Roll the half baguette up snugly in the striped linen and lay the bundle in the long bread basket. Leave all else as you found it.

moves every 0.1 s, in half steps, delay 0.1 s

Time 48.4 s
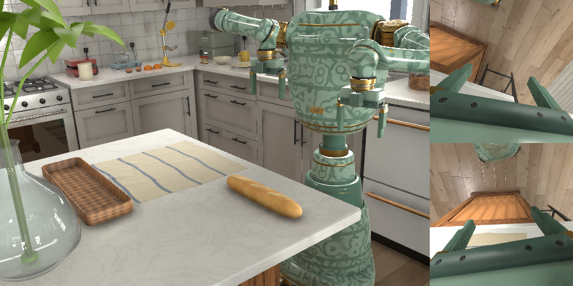C519 R541581611500600500572500430110e503516672 L598594535500600499571499430110e668550550

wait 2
B502500499
B505499498
R500500500 L500500500 B508499497
B510498496
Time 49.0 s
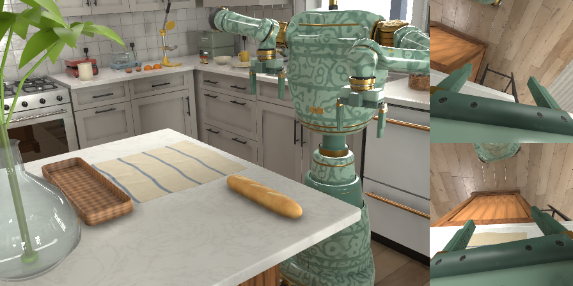C519 R540581611500600500571500430110e502516672 L598594535500600499571499430110e667550549

B512498495
B514498494
B516497493
B518497493
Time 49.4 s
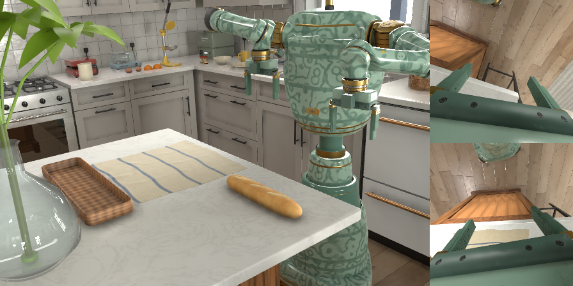C519 R535581609500600500570500429110e498516671 L591594532500600499570499429110e661550545

B519497492
B521496491
B523496491
B524496491
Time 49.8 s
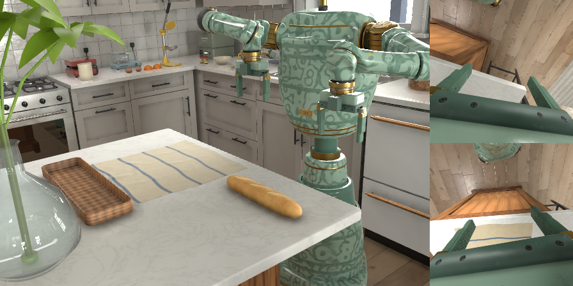C519 R526581606500600500569500427110e491516669 L581594528500600499568499427110e651550539

B525496490
B526495489
B527495489
B527495489
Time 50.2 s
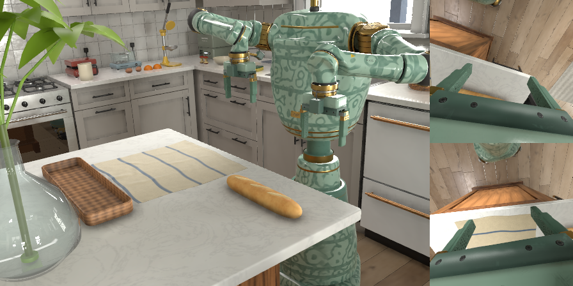C519 R515581602500600500566500425110e481516666 L567594523500600499566499425110e637550532

B528495488
B527495488
B527496489
B527496489
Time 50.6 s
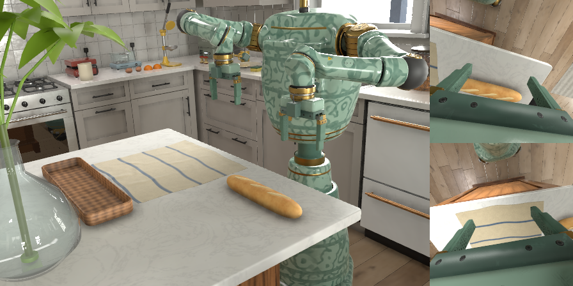C519 R502581599500600500564500423110e471516664 L551594517500600499563499423110e622550524

B527495489
B526495490
B525496490
B524496490
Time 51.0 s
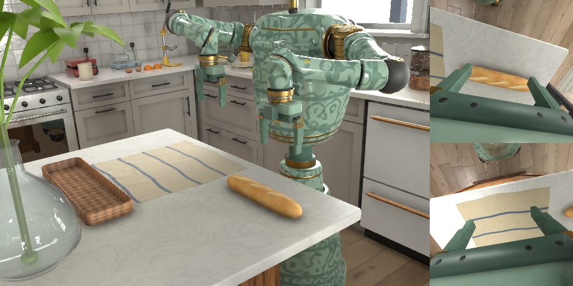C519 R490581596500600500561500421110e461516662 L536594513500600499561499420110e607550517

B522496491
B521496491
B520497492
B518497493
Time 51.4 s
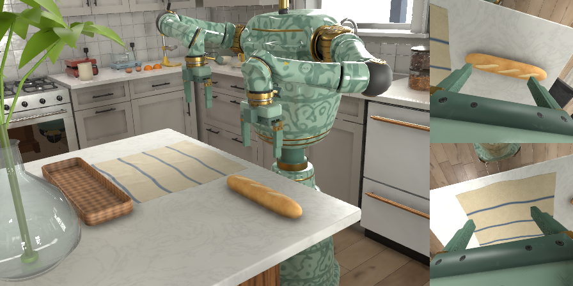C519 R479581594500600500559500419110e452516661 L523594509500600499558499419110e594550512

B515497494
B513498494
B512498495
B509499496
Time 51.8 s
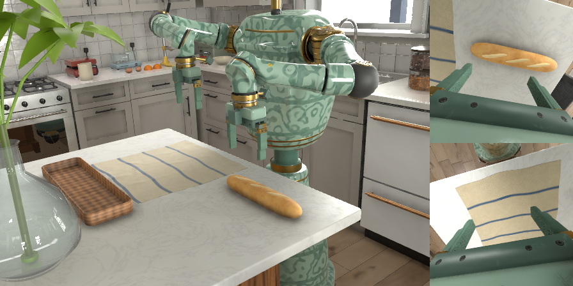C519 R472581592500600500557500418110e446516660 L515595507500600499557499418110e585550508

B507499497
B505499498
hold
hold
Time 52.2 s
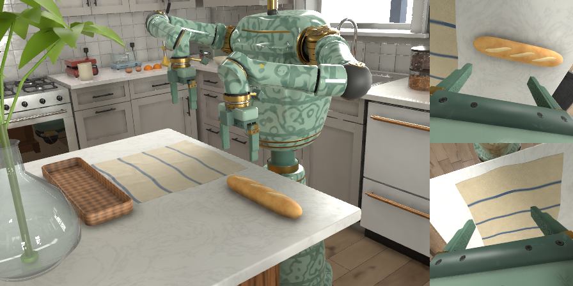C519 R468581592500600500556500417110e443516660 L510595506500600499556499417110e581550507

hold
hold
hold
hold
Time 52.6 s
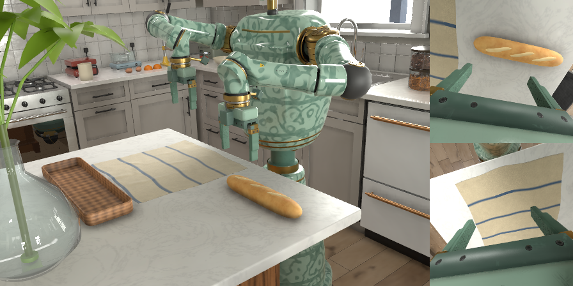C519 R468581592500600500556500417110e443516660 L510594506500600499556499417110e581550507

L501496501500502500500
L504488498500512500500
L507478493499526499500
L510464490499540499500e506476497
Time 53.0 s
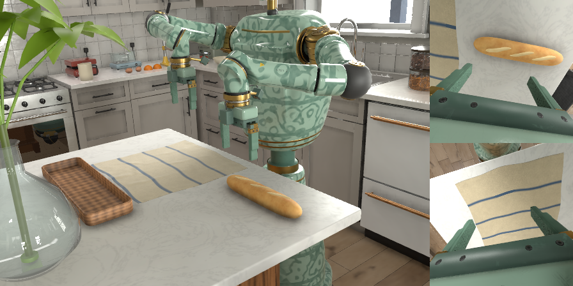C519 R468581592500600500556500417110e443516660 L510593506500600500553500415110e581549507

L514452488500554497500e510464496
L521442487500566497500e511460497
L524436487501574499500e516460498
L525432488501580499500e516458498
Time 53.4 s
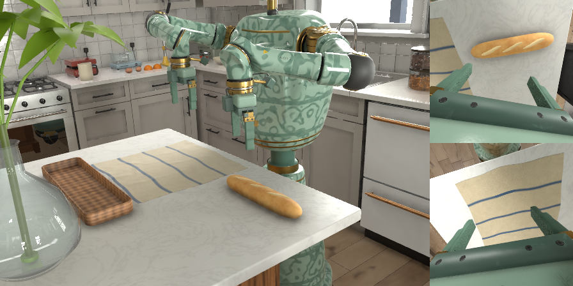C519 R468581592500600500556500417110e443516660 L512585504501600499522499402110e583543506

L528432488501582499500e517460500
L529434489501582499500e523460502
L528440494501576501500e520468502
L527448495501568501500e520472502
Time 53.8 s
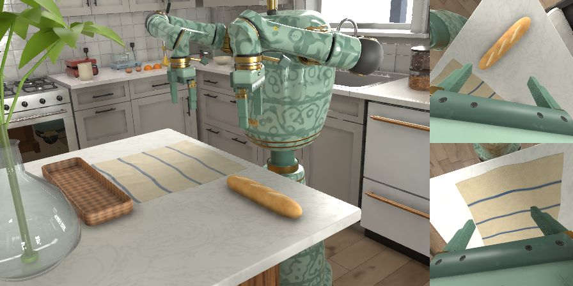C519 R468581592500600500556500417110e443516660 L519569501501600499455500411110e587534506

L520458497501556501500e517480502
L514468497501540501500e510484501
L511482500500524500500e506492503
L506492500500512500500e504494501
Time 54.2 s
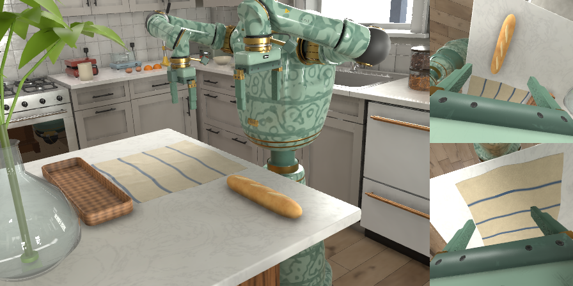C519 R468581592500600500556500417110e443516660 L523560500500600500422500438110e591529507

L501498501
hold
hold
R502490510500514500460
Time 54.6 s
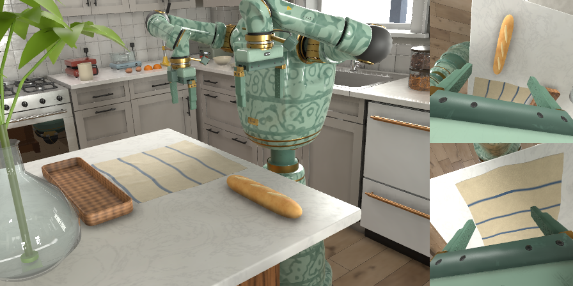C519 R468581592500600500556500417110e443516660 L524559500500600500419500442110e591528507

R503482520500528500460
R502476527500536500460
R502472530500540500470
R502470532500544500500
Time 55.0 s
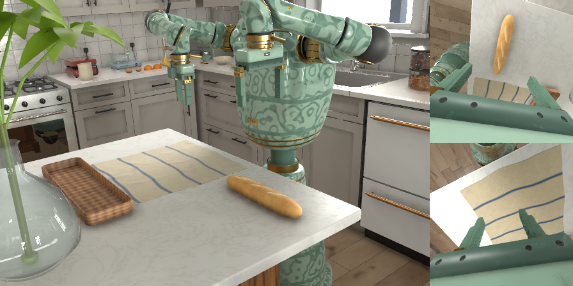C519 R468578595500600500541500409053e442514663 L524559500500600500419500442110e591528507

R504470534500548500500
R505470535500550500500
R505470535501552499500
R504470534501554499500
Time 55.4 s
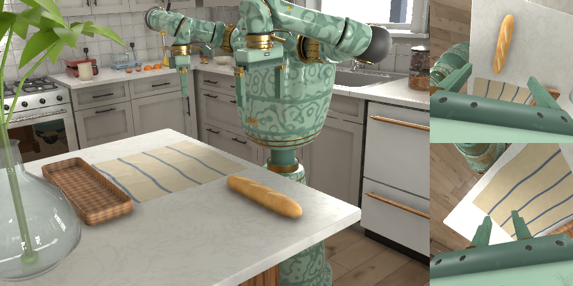C519 R469571603500600499506499400040e442512670 L524559500500600500419500442110e591528507

R502472535500554500500
R502470535500554500500
R504472537501554499500
R505474535503550500500
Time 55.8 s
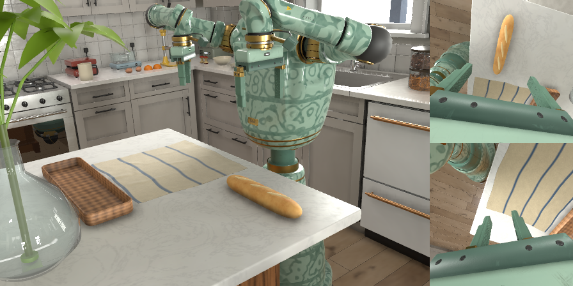C519 R469565609500600499470499405040e441510678 L524559500500600500419500442110e591528507

R505474535501548501500
R504476534500546500500
R504482531500542500500
R502492524500536500500
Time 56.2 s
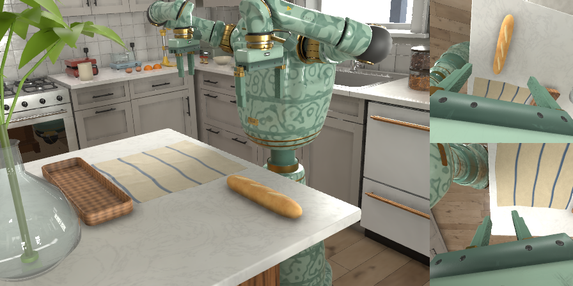C519 R470559618500600500433500426040e442508685 L524559500500600500419500442110e591528507

R500500517500530500500
R502502510501518499500
hold
hold
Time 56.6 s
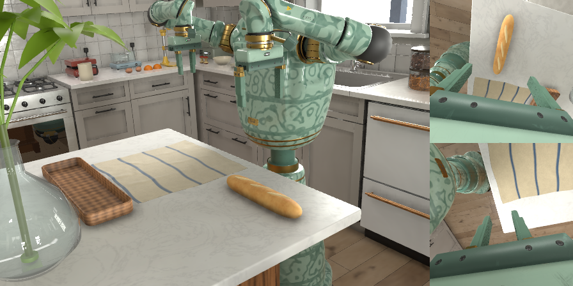C519 R471558622500600500418500442040e441509689 L524559500500600500419500442110e591528507

R500500500500500500500
Re500506500 Le500500500
R500506500 L500506500
R500516500e496522496 L500516500e499516499
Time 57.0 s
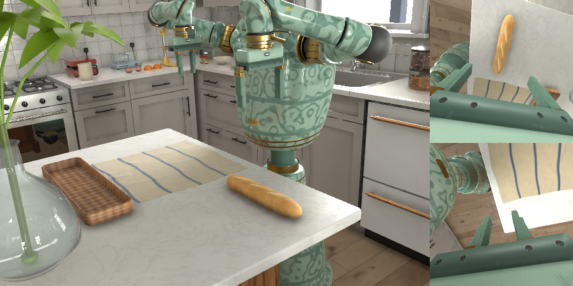C519 R471559622500600500418500443040e441509688 L524559500500600500419500442110e591528507

R500528500e491534495 L500526500e499526499
R500540500e490542493 L500540500e500534497
R499544499e490542493 L500546500e501536496
R500536500e491538495 L500536500e498534496
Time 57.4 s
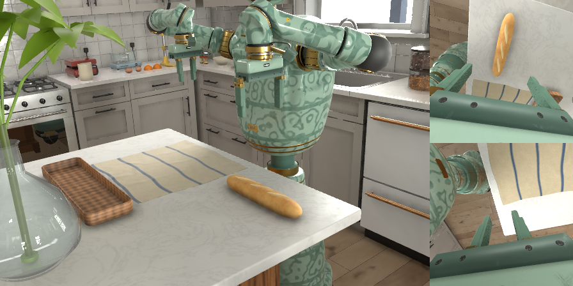C519 R470566622500600500418500443040e440516687 L524566500500600500419500442110e591534506

R501528501e493532499 L500528500e497530494
R500532503e493536496 L501530501e497532494
R499538501e491540495 L501538501501500499500e497536494
R500536500e490542493 L500538500e497538494
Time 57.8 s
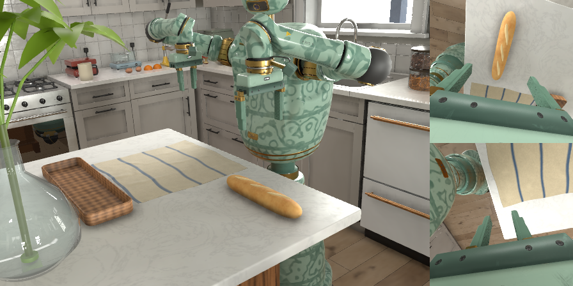C519 R470574622500600500418500443040e438524687 L524574500500600500419500442110e591541505

R500536500e491540492 L499538499e498540493
R500540500e488544492 L500540500e498542493
R501538501501500499500e488544492 L501536501e500540494
R501538501e488544492 L501536501e500540494
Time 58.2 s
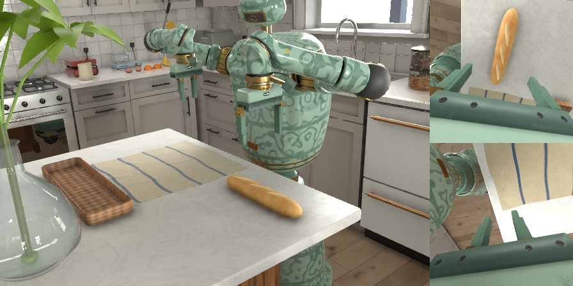C519 R470583622500600500418500443040e435534685 L524583500501600501419501442110e591550504

R500542500e487546490 L500542500e498546493
R500542500e487546490 L500542500e498544493
R501540501e487546490 L501540501e500544494
R501540501e487546490 L501540501e498544493
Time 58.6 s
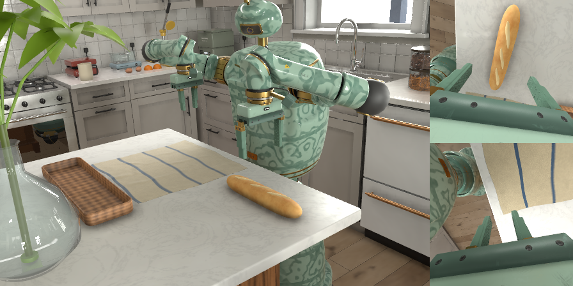C519 R470592622501600501418501443040e433544683 L523592500500600501419501442110e591560503

R501538501e487544490 L503538500e498544493
R501540501e486548489 L503540500e498548493
R501536501499500501500e484546488 L501534501e498546493
R501526501e487538488 L501524501e497540494
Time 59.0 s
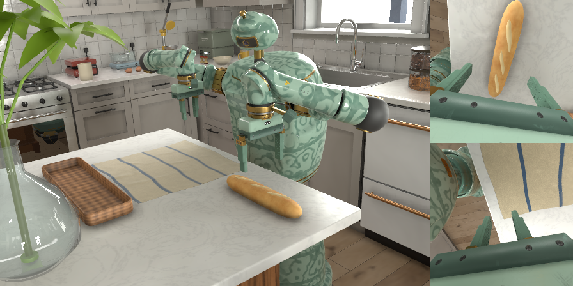C519 R470600622501600501418501443040e429554681 L524600500500600501419501442110e591570501

R501514501e491522492 L503514503497500500500e498524496
R504504501 L503504503
hold
R501500501
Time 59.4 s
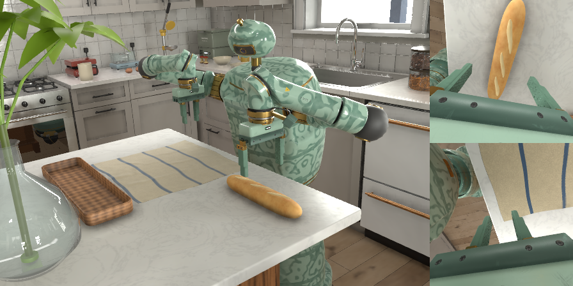C519 R471603622500600500418500443040e428560680 L524604500500600499419500442110e591576501

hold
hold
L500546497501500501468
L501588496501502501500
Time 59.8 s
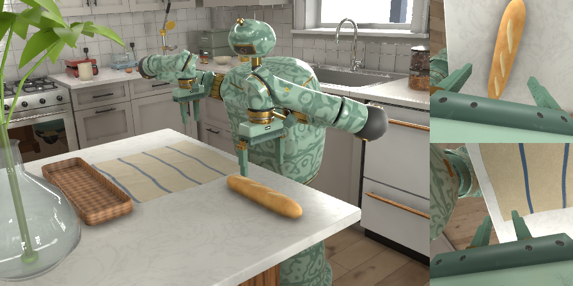C519 R471604622500600500418500443040e428560680 L524605500500600500419500442110e590575501

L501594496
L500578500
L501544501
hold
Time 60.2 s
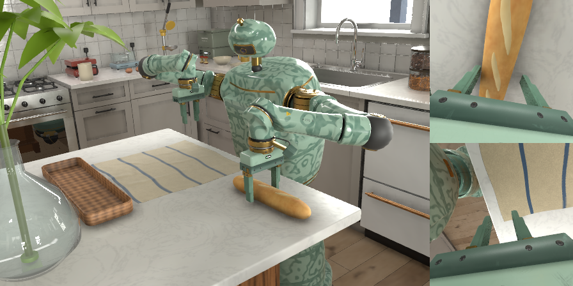C519 R471604622500600500418500443040e428560680 L524624499500600500418500442078e594582501

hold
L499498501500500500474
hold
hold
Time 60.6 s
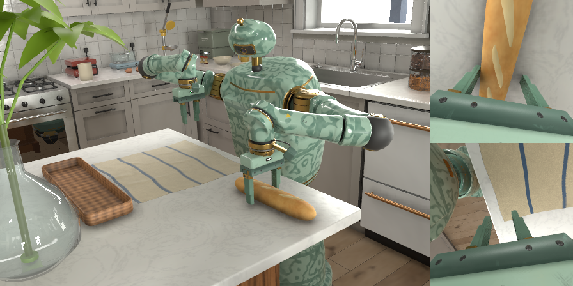C519 R471604622500600500418500443040e428560680 L524624499500600500418500442064e595582501

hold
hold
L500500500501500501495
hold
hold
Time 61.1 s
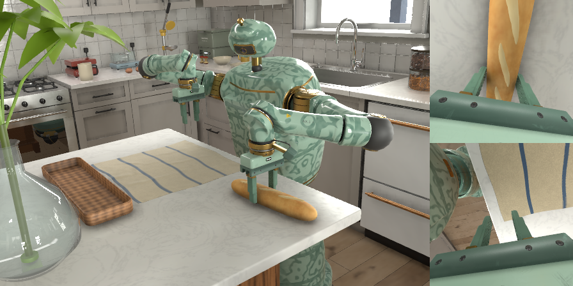C519 R471604622500600500418500443040e428560680 L524624499500600500418500442057e595582501

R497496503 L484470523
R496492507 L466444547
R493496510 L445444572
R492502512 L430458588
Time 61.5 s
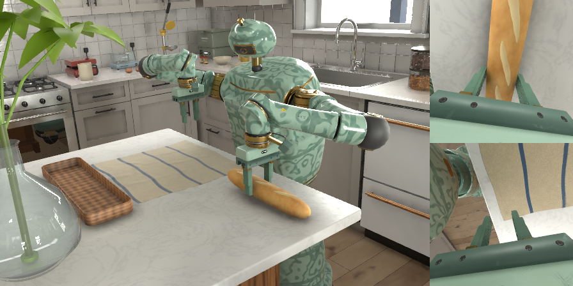C519 R470603622500600500418500443040e428559681 L520618504499600501418500442057e590581500

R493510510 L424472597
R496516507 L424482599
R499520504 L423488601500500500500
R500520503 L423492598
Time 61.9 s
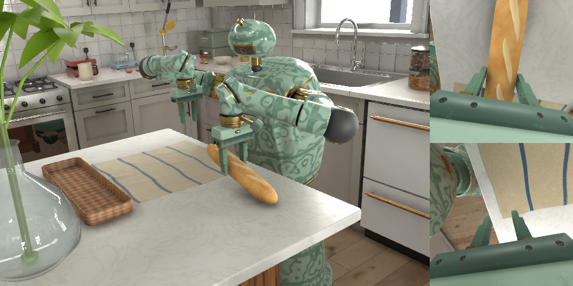C519 R469605624500600500418500443040e428561683 L504611524500600500418500442056e568575498

R500520503 L422496599
R500518503 L422498602
R500516503 L422502602
R501516501 L422506599
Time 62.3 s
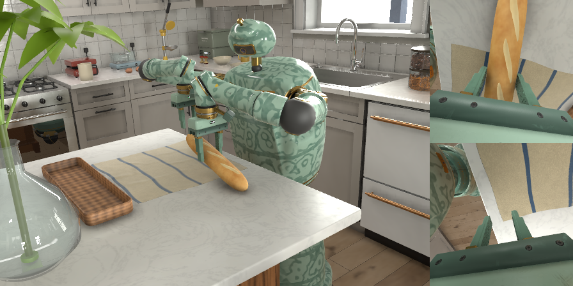C519 R468609625500600500418500443040e427563684 L487610546501600500418500442056e543569504

R500514500 L422510599
R500512500 L424514597
R501510501 L435522582e422518561
R501508501 L452526562
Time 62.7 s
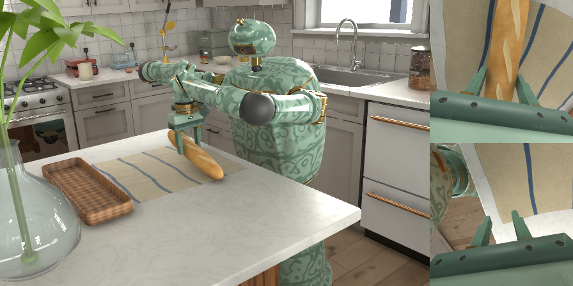C519 R468613625500600500418500443040e426565684 L469613567501600500418500442056e520567518

L475518532
L493506510
hold
hold
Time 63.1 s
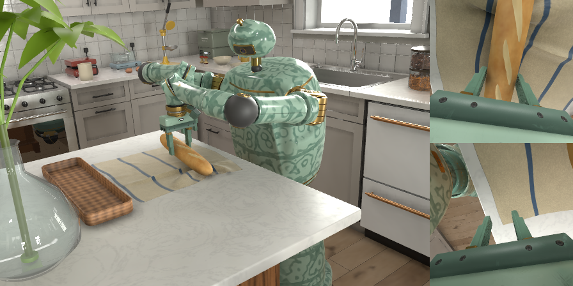C519 R468614625500600500418500443040e426566684 L463616576500600500418500442056e512570524

hold
L504498493
L511498486
L514500480
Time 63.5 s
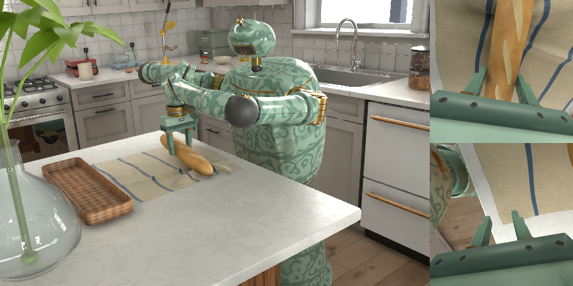C519 R468614625500600500418500443040e426566684 L463616575500600500418500442056e513570524

L514502480
L514506483
R501500501 L514510486
L508516491
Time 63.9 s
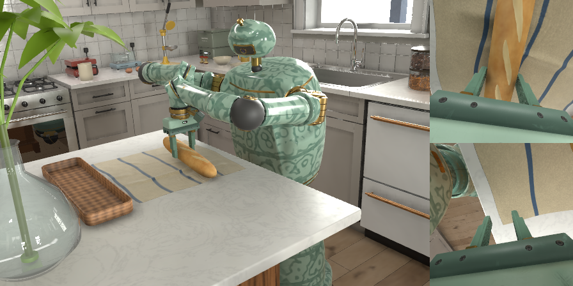C519 R468614625500600500418500443040e426566684 L466618571500600500418500442056e516571520

L503518497
L501516499
L501512499500502500521
hold
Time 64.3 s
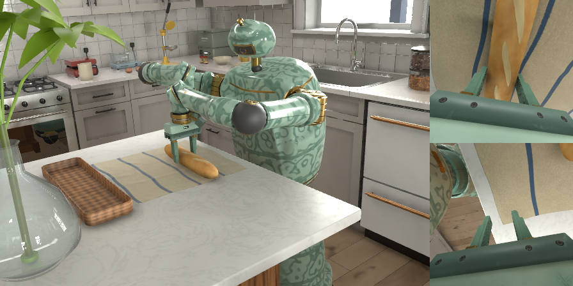C519 R468614625500600500418500443040e426566684 L467622569500600500418500442055e517574519

hold
hold
hold
hold
